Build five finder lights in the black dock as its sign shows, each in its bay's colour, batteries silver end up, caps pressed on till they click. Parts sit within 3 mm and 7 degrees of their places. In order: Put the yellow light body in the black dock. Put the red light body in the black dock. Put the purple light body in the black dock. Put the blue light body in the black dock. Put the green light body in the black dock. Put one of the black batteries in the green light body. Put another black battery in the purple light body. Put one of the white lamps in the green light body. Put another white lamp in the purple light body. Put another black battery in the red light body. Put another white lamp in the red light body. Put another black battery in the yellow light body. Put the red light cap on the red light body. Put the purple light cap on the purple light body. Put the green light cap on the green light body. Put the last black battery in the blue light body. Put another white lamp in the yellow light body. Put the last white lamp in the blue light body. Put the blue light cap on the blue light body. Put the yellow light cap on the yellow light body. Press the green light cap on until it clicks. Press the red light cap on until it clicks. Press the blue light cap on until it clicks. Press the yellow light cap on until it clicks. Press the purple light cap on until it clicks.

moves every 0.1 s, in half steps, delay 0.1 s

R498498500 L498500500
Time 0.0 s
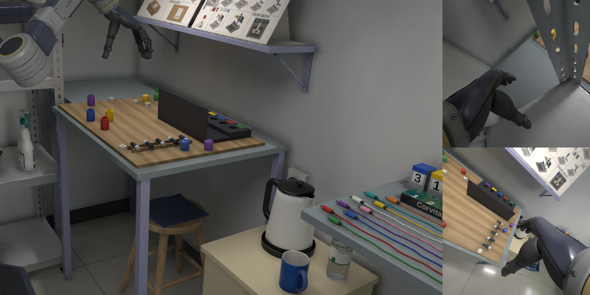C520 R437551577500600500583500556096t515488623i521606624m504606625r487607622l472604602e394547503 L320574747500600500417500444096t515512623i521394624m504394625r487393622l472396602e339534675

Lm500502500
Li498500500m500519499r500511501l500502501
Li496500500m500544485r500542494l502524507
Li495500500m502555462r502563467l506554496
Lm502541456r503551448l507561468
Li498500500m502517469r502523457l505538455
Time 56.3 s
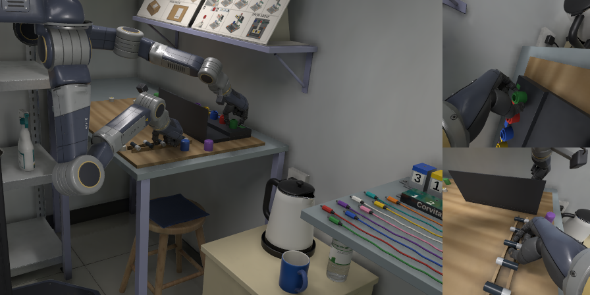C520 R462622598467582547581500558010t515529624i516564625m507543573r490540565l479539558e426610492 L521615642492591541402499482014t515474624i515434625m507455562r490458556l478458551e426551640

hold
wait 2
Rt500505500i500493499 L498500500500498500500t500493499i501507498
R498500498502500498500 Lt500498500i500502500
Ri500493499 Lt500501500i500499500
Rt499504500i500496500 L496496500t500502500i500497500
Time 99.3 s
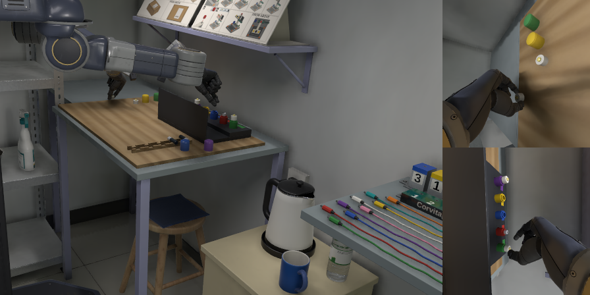C520 R500594638556582490522496597015t515526625i516568626m506543572r490540562l479539557e484550538 L394618728461591515465501406008t515470624i516437625m506456572r490460564l479461558e337532682

R449472413508512528500m500500501r500500502l500500501e512502433 L564454456500516500500m500500497r500500497l500500498
R449484411508512528500m500500501r500500502e508514427 L577462449500520500500m500500497r500499498l500499498
R451502411508512528500r500500502e502524426 L583470445500522502500r500499498
R451516411508512530500e495534422 L583478443500522500500
R449526413508514530500r500500501e489540420 L585480443500522500500
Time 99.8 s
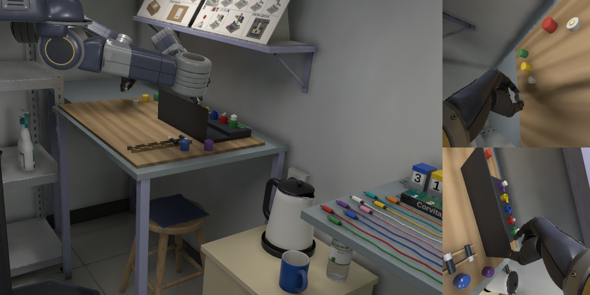C520 R486591615534594493534495594015t515526625i516568626m506543574r490540565l479539559e485555517 L414608715464591522449500414009t515470624i515436625m506456568r490459561l479460555e348528684

R449534413508514528500e479546421 L585480443500520500500
R451536415508512526500e471550414 L585480445500520500500
R453534417508510526500e461550412 L583480443500522500500
R458530428505510524500e461538422 L583480443500522498500
R467522444505508518500e462530438 L585480445500522498500
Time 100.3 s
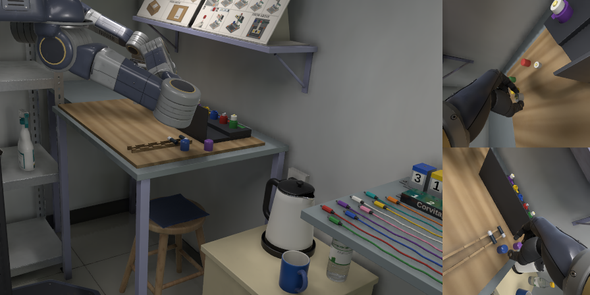C520 R472600592509600498545498589015t515526625i516568626m506543574r490540566l479539559e476567494 L438603700469591529433500426009t515470624i515436625m506456568r490459561l479460555e365527684

R478516461503504512500 L585482447500522500500
R487510477500502508500 L585484445500522500500
R493504490500502504500 L583492445500522500500e569506482
R496500496 L583500445500522498500e571510478
L583504443500522498500e567514476
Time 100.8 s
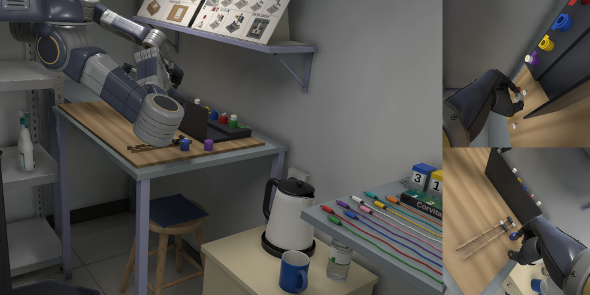C520 R467603585500600500549500587015t515526625i516568626m506543574r490540566l479539559e471571487 L462599685475591535419500442009t515470624i515436625m506456568r490459561l479460555e384529680

L583506443500522498500e568520472
L585506445500522498500e566518468
L583506445500522500500e564518464
L583506445500524500500t500496499i501504499e564522460
L583506445500524498500t500497499m500500499e560524458
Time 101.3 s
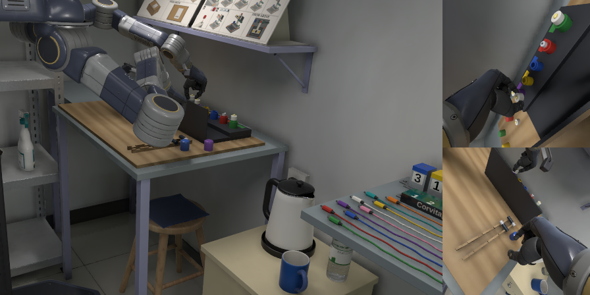C520 R467603584500600500549500587015t515526625i516568626m506543574r490540566l479539559e472571487 L486601670483591539408500460009t515470624i515436625m506456568r490459561l479460555e402534670

L583506445500522498500e557518453
L581506447500522498500t500496499
L568504456500518498500t500495499i500505499r500499499l500500499
L552504465500514498500t500494499i500506499m500500499r500499498
L533504478500510498500t500495499i500505499m500500498l500500498
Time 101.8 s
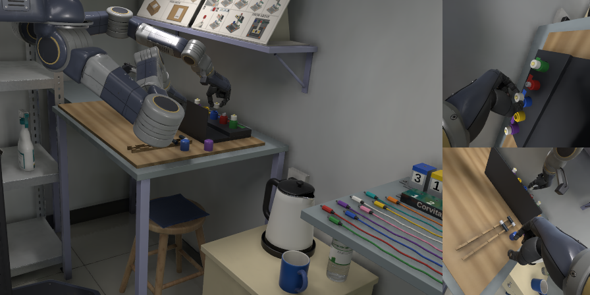C520 R467603584500600500549500587015t515526625i516568626m506543574r490540566l479539559e472571487 L508603656491591541402500479009t515470624i515437625m506456567r490459560l478460554e416539658

L517502487500506498500t500497499i500503499m500500499l500500499
L506500496m500500501r500500501l501500500
Ll501500501
L498498500
hold
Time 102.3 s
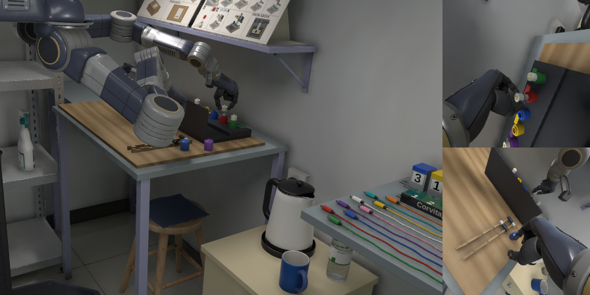C520 R467603584500600500549500587015t515526625i516568626m506543574r490540566l479539559e471571487 L512604654493591541402501482009t515470624i515436625m506456567r490458560l479460554e417540656

hold
hold
R496500502 L496498502
R496500504 L494498502
hold
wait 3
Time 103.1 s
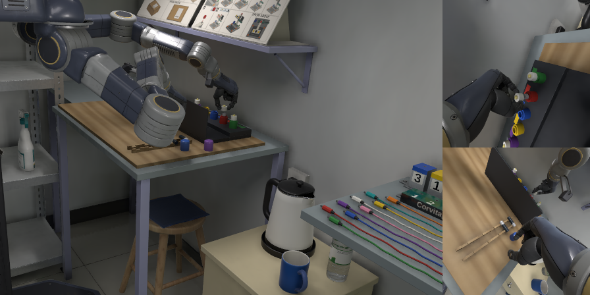C520 R467603585500600500549500587015t515526625i516568626m506543574r490540566l479539559e472571487 L512604654493591541402501482009t515470624i515436625m506456567r490458560l479460554e417540656

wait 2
L500502500
L500504500
L500506500
L498506500
L498508500
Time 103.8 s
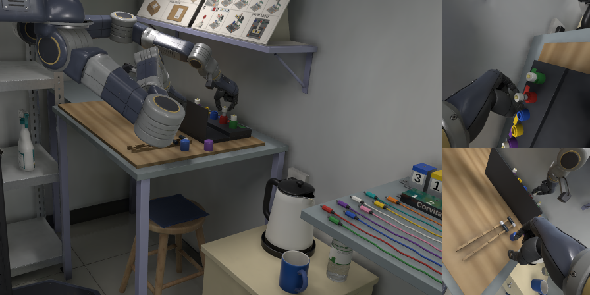C520 R467603585500600500549500587015t515526625i516568626m506543574r490540566l479539559e472571487 L513606654493591541402501482009t515470624i515436625m506456567r490458560l479460554e417541655

L496510500
L496512498
L496512500
L498508500
L498504500
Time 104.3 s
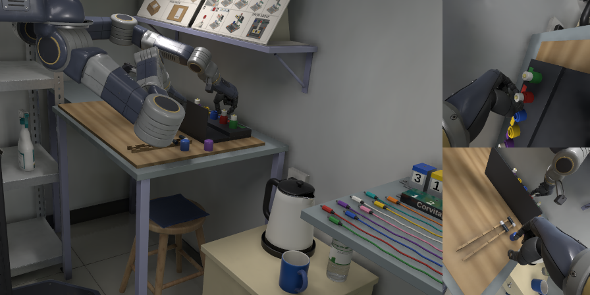C520 R467603585500600500549500587015t515526625i516568626m506543574r490540566l479539559e472571487 L513609654493591541402501482009t515470624i515436625m506456567r490458560l479460554e418543655

hold
hold
R498500504496502496500t499501500i499499500 Lt500498500
R499502512494506492500 L496498500502498498500t500499500i500501500
R497506518489508487500 Lt500501500i500499500e504492496
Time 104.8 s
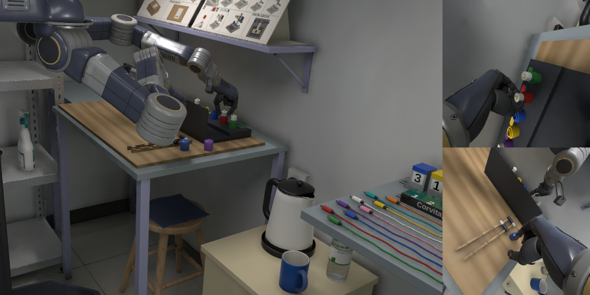C520 R467603586503600498550500586014t515526625i515568626m506543574r490540566l479539559e474570491 L513609654494591542402501482009t515471624i515436625m506456567r490458560l479460554e418543655

R497508522485510483500 L496496502t500502500i500498500
R498510528483514481500 L494482506t500503500i500496500
R498512530481516479500 L487470515498504500500t500504500i500495500
R498510532481516477500 L470470536498506502500t500508500i500491500m500500502r500500502l500500502
R496510532481514477500 L453478557500506500500t500507500m500501505r500502503l500502503
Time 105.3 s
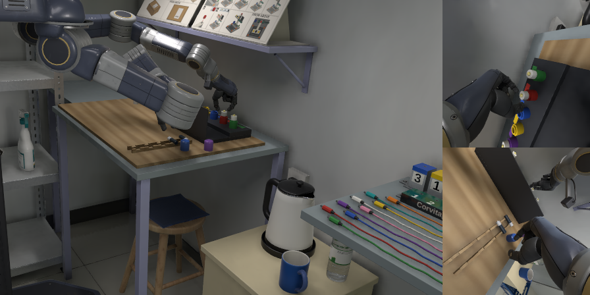C520 R468606593519596480562504579014t515527625i515568626m506543574r490540566l479539559e482566515 L510604658494591542401501484018t515476624i515430625m506456568r490458560l479460555e414539660

R496512532481514477500e504482602 L442488572500506500500t500506500m500500505r500501504e441486558
R498512530481516477500 L437494580500506500500i500498500m500500504r500501503l500501503e437486556
R500512530481516477500 L435496584500506502500e427496554
R500514530481514479500 L435498584500506502500r500500502e427500548
R500512530481514479500 L437496582500508500500m500500501l500500501e430494540
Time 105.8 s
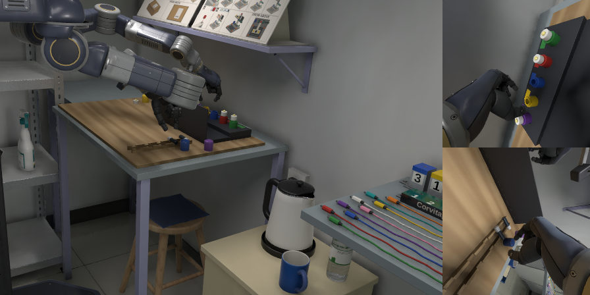C520 R469610601534585459573503568014t515527625i515568626m506543574r490540566l479539559e480563542 L493603680496591542401501490026t515482624i515425625m506456573r490460565l478461559e395536675

R500512528481514479500e473484582 L437498582500508500500e428496536
R499510522483512481500e474474570 L437502582500506500500e432504528
R499506518489510485500e477480553 L437510580500506502500e435510524
R501506512493506490500e484488535 L437516580500506502500e439516522
R500504506496504494500e489492521 L439520580500506500500e441518514
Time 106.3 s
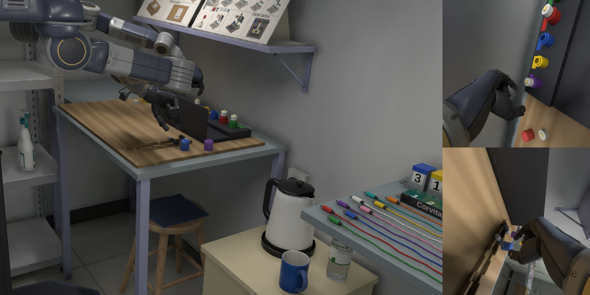C520 R469612607541572444580500560014t515527625i515568626m506543574r490540566l479539559e473559559 L476605703499591542400500497026t515482624i515425625m506456574r490460566l478461559e375537683

L439522578500508500500e447522511
L440522576502508502500e454526509
R500500496500500500500 L448516565502506500500e460526504
L459512551500504500500
L472510534
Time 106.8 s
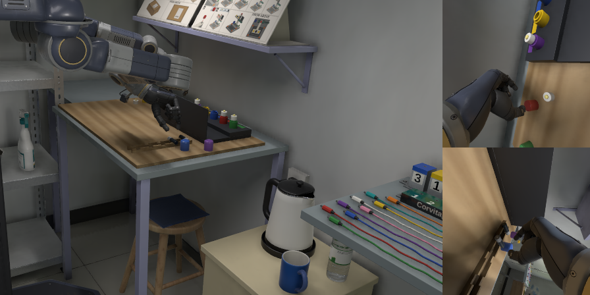C520 R469612607542571443581500559014t515527625i515568626m506543574r490540566l479539559e473558560 L462610723501591542400500502026t515482624i515425625m506456574r490460566l478461559e362543685

L483506519
L492500506502502500500
hold
hold
hold
hold
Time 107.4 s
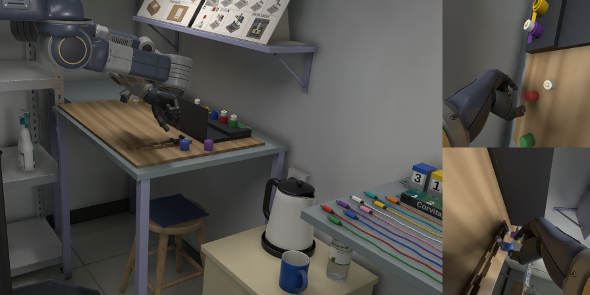C520 R469612607542571443581500559014t515527625i515568626m506543574r490540566l479539559e473558560 L459611726501590543400500503026t515482624i515425625m506456574r490460566l478461559e360545685

L500498496
R500500496 L502498494
hold
L500496496
R500498496
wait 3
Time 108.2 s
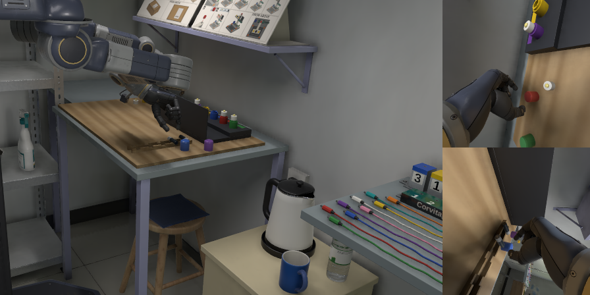C520 R469612607542571443581500559014t515527625i515568626m506543574r490540566l479539559e473558560 L460611726501590543400500503026t515482624i515425625m506456574r490460566l478461559e360545685

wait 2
R498522498e498496506
R498542500500498500500e495496512
R500542500e493504510
R500532498
R500522496
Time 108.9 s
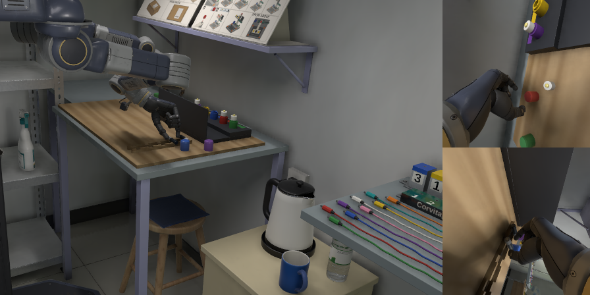C520 R469621607542571443580500559014t515527625i515568626m506543574r490540566l479539559e472559562 L460611726501590543400500503026t515482624i515425625m506456574r490460566l478461559e360545685

R500512496
R500504498
hold
hold
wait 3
R498500498500500502500t501506500i501493500
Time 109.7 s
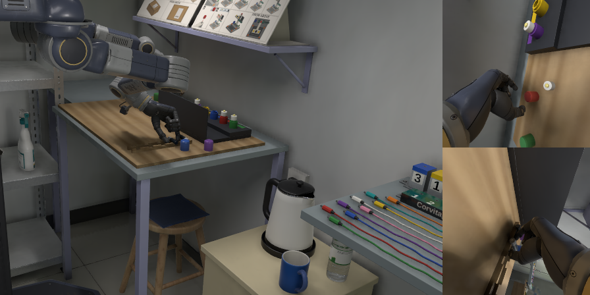C520 R469622607542571443580500560014t515527625i515568626m506543574r490540566l479539559e471560561 L460611726501590543400500503026t515482624i515425625m506456574r490460566l478461559e360545685

R498500498498500502500
R500498496t500506500i500493500
Rt500506499i501493499
Rt500506500i501493500
Rt500505500i500498500
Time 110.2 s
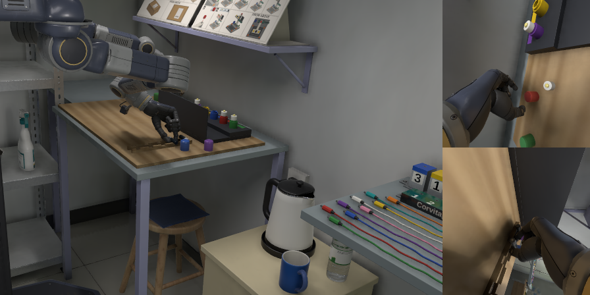C520 R469622607541571443580501560002t515534625i516560626m506543574r490540566l479539559e471560561 L460611726501590543400500503026t515482624i515425625m506456574r490460566l478461559e360545685

Rt500504499i500494498
R500498498t501508497i501490496m500500497r500500498l500500498
R500482500502500500500i502488496r500500497
R500462502506500500500t501508497i502490497m500500497l501500497
R507444514512502503500t501509497m500500497r500500497
